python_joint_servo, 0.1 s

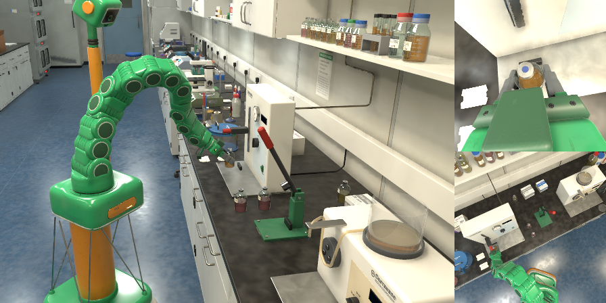R joints -79 11 17 33 38 -18 -38, 343 602 66, 58 52 -63, 67 -74 0, 54. Camera 1360 -994 810, -51 79 -35, 84 55 2
arm.servo_j([-1.381, 0.189, 0.294, 0.574, 0.665, -0.318, -0.659])
arm.gripper.move(0.054)

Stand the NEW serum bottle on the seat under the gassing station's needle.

arm.servo_j([-1.376, 0.198, 0.291, 0.562, 0.649, -0.309, -0.655])
arm.gripper.move(0.044)
